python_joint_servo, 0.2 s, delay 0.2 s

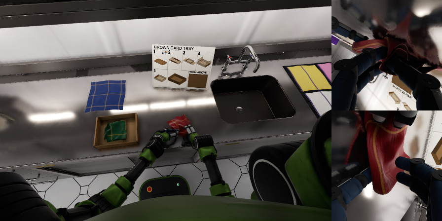R joints 0 -26 104 2 -64 -12, 421 -198 38, 81 15 -57, 56 14 82, 24, tips 0 -21 146, 12 20 147, -12 20 146. L joints -43 -9 83 -37 -33 -41, 427 -121 37, 35 -79 -50, 71 57 -40, 0, tips 0 6 147, 12 -6 148, -12 -7 147. Torso joints 840. Base. Camera 96 -10 928, 48 -7 -88, -15 -99 0
right.servo_j([-0.002, -0.448, 1.822, 0.027, -1.112, -0.210])
right.gripper.move(0.024)
right.move_thumb(0.000, -0.021, 0.146)
right.move_index(0.012, 0.020, 0.147)
right.move_middle(-0.012, 0.020, 0.146)
left.servo_j([-0.757, -0.155, 1.453, -0.650, -0.573, -0.724])
left.gripper.move(0.000)
left.move_thumb(0.000, 0.006, 0.147)
left.move_index(0.012, -0.006, 0.148)
left.move_middle(-0.012, -0.007, 0.147)
torso.move(0.840)
base.move(0.000, 0.000, 0.000)

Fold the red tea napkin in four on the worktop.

right.servo_j([-0.005, -0.449, 1.831, 0.026, -1.120, -0.206])
right.move_thumb(0.000, -0.022, 0.146)
left.move_thumb(0.000, -0.006, 0.141)
left.move_index(0.012, 0.005, 0.144)
left.move_middle(-0.012, 0.001, 0.144)
